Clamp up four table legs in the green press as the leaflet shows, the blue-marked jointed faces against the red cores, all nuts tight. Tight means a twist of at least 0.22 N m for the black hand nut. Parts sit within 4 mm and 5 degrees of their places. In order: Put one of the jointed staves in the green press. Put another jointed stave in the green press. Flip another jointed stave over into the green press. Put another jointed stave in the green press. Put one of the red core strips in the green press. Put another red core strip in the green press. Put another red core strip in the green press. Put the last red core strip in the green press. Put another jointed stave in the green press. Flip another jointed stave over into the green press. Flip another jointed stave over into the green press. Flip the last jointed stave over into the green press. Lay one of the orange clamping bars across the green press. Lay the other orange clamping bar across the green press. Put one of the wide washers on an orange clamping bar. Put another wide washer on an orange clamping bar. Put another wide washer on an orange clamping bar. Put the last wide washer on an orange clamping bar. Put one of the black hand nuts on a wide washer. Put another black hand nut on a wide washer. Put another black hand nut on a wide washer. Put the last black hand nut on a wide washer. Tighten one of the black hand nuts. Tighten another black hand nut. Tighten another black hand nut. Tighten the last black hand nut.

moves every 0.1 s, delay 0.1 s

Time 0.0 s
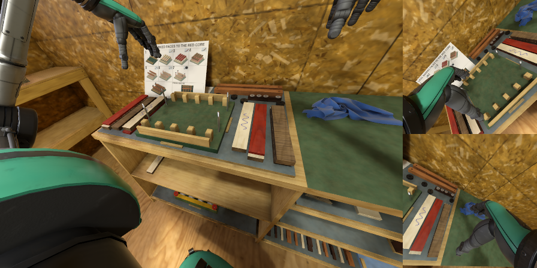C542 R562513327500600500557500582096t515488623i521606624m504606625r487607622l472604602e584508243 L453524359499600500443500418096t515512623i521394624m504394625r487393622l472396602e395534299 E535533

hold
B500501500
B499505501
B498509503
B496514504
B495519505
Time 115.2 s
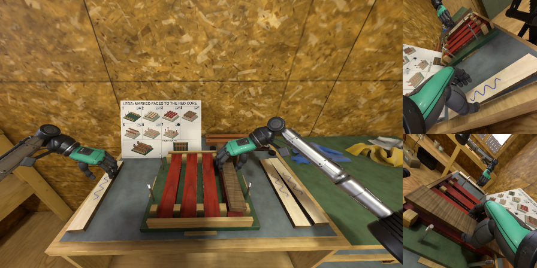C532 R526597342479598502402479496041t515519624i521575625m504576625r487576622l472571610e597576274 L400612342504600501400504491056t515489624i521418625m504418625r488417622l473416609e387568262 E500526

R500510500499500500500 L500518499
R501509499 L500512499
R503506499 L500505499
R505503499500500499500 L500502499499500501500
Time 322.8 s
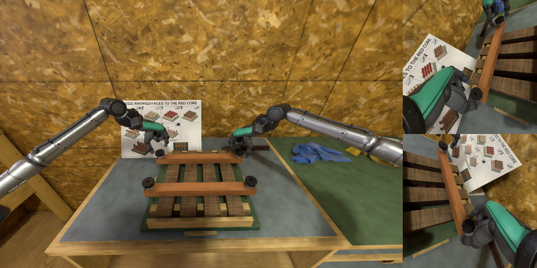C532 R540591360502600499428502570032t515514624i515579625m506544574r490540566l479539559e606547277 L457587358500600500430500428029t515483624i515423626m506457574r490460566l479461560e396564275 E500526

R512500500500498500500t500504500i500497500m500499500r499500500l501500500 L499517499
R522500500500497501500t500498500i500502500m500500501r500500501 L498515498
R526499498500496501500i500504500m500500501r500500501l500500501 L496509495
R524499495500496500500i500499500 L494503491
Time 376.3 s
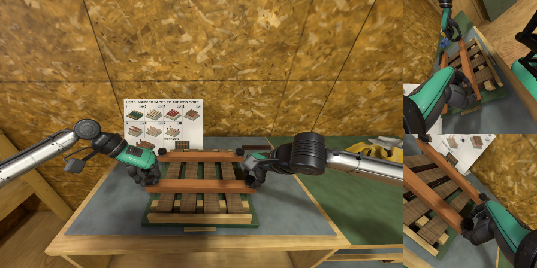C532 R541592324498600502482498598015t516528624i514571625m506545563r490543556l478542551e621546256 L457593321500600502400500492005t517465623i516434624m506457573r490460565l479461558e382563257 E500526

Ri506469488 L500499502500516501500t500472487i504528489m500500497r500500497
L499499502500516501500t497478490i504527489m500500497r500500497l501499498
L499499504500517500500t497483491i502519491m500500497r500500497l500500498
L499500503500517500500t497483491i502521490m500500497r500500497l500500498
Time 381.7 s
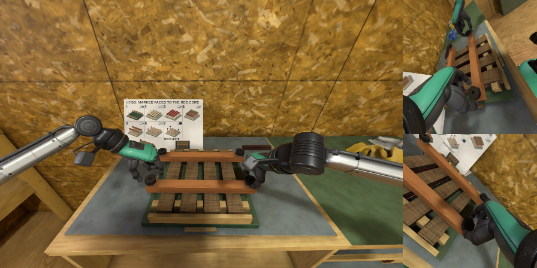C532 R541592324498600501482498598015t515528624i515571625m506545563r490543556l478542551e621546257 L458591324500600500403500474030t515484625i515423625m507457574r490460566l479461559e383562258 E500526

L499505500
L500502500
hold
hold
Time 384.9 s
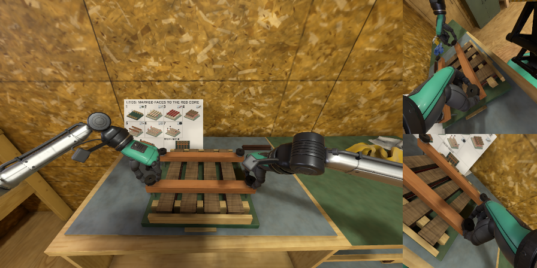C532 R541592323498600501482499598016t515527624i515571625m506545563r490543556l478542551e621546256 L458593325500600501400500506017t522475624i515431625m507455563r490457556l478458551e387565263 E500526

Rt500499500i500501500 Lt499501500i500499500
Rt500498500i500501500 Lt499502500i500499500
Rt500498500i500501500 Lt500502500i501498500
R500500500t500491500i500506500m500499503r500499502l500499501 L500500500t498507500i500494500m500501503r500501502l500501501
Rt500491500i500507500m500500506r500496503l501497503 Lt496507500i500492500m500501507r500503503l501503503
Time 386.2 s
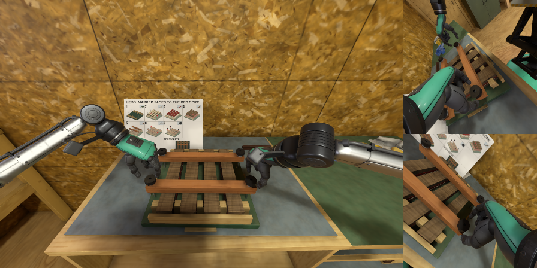C532 R543586323499600501478498597030t515516624i515578625m506544574r490541565l479539559e622544253 L455587324500600501400500503030t516484625i515422626m506456574r490460564l479461559e386563262 E500526

R531487493500480500500 L452482488499481500500
R532489493500480500500 L450484489499480500500
R531489493500480500500 L451485490499481500500
R531490494500480500500 L453485490500482500500
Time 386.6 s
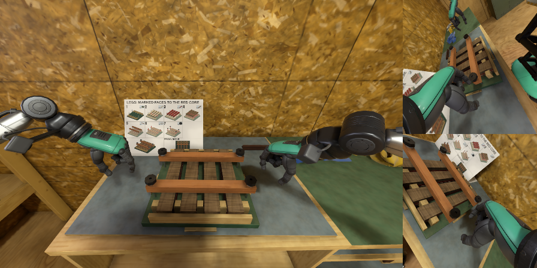C532 R556580321499600502453498588029t515516624i515578625m506544574r490540566l478539559e627542239 L436579320500600501403500477030t515484625i515422626m506456574r490460566l479461560e376554246 E500526

R532490494500480500500 L458486490500483500500
R532490493500480500500 L468490493500487500500
R532489493500481500500 L480494496499492500500
R531490494500481500500 L490497499
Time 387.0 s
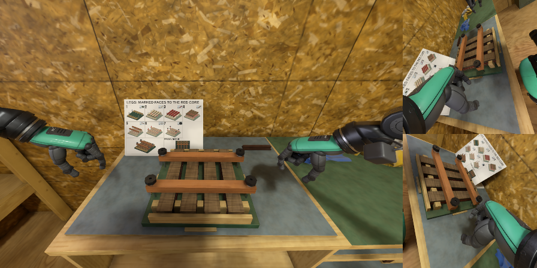C532 R569576318499600502431498572029t515516624i515578625m506544574r490540566l479539559e629541229 L419574316500600501411500455030t515484625i515422626m506456574r490460566l479461560e372540229 E500526

R528491495500482500500
R521493496500486500500
R514495497500491500500
hold
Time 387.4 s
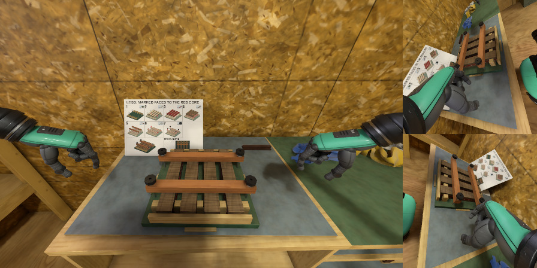C532 R580572315499600502416498554029t515516624i515578625m506544574r490540566l479539559e629541226 L417573316500600500412500453030t515484625i515422626m506456574r490460566l479461560e372538228 E500526

R502499499
hold
hold
hold
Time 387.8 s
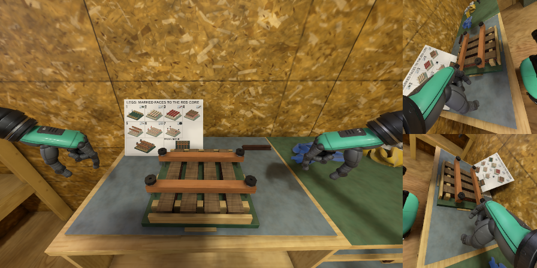C532 R582572315499600502414498551029t515516624i515578625m506544574r490540566l479539559e629541226 L417573316500600500412500453030t515484625i515422626m506456574r490460566l479461560e372538228 E500526

hold
hold
hold
hold
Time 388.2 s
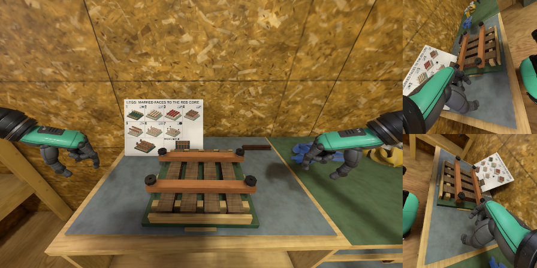C532 R582572315499600502414498551029t515516624i515578625m506544574r490540566l479539559e629541226 L417573316500600500412500453030t515484625i515422626m506456574r490460566l479461560e372538228 E500526

hold
hold
hold
hold
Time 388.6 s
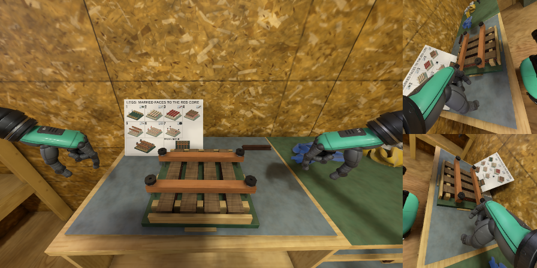C532 R582572315499600502414498551029t515516624i515578625m506544574r490540566l479539559e629541226 L417573316500600500412500453030t515484625i515422626m506456574r490460566l479461560e372538228 E500526

done
